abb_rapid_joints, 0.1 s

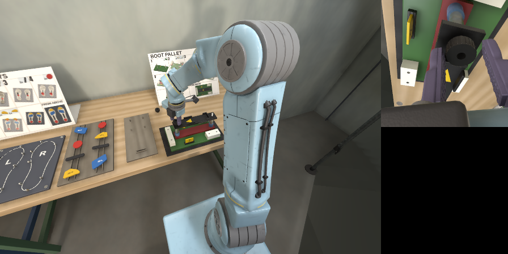R joints 13 16 24 114 -25 60 -117, 475 52 985, 0 0 -100, 89 45 0, 35. Torso joints 460. Camera 15 158 1448, 65 -23 -73, -34 -94 0
MoveAbsJ [12.6,16.5,24.0,114.0,-25.0,60.2,-117.1], vmax, fine, tool0;
g_MoveTo 35.4;
Set_torso [459.8];

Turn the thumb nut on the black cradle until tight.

MoveAbsJ [16.7,17.5,28.6,113.2,-27.3,60.7,-140.1], vmax, fine, tool0;
